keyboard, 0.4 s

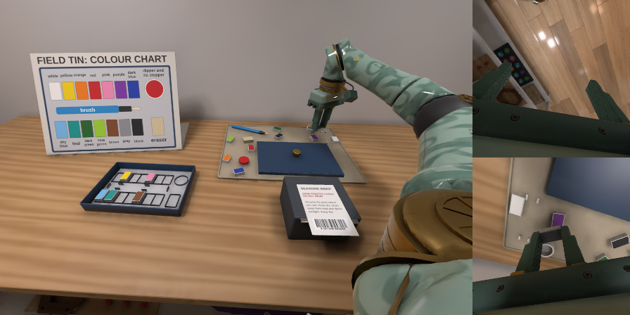R 282 311 585, 0 100 2, -89 1 -46, 29. L -340 262 -187, 2 100 -2, -69 0 -72, 110. Base. Head -46 37. Camera 367, 0 61 79, 100 0 0

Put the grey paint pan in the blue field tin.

R> a34 r4 s19 q17 x29
